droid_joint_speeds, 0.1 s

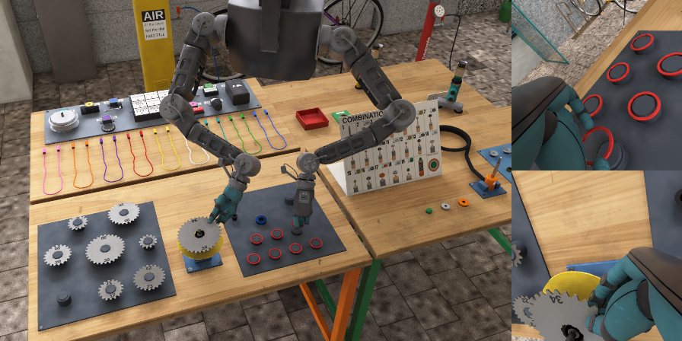R joints 51 14 -77 79 8 -87 -97, 626 -92 124, 92 -36 -17, -21 -8 -98, 0, tips 15 42 123, 23 55 124, 6 52 124, -11 43 56. L joints 46 49 -83 108 15 -63 81, 498 185 39, 1 0 -100, -100 -8 -1, 23, tips 17 -21 107, 17 -73 108, 6 -45 62, -10 -44 56. Torso joints 459. Base. Camera 1690 255 1303, -74 -14 -65, -20 98 2

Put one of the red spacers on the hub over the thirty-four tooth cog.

[0.02, -0.01, 0.13, -0.07, 0.29, 0.00, -0.19, 0.99, -0.005, -0.055, 0.037, -0.003, 0.023, 0.010, 0.000, 0.021, 0.014, 0.000, 0.000, 0.000, 0.00, -0.01, 0.00, -0.01, 0.00, 0.00, 0.00, 0.92, 0.000, 0.000, 0.000, 0.000, 0.000, 0.000, 0.000, 0.000, 0.000, 0.000, 0.000, 0.000, 0.000, 0.000, 0.000, 0.00]
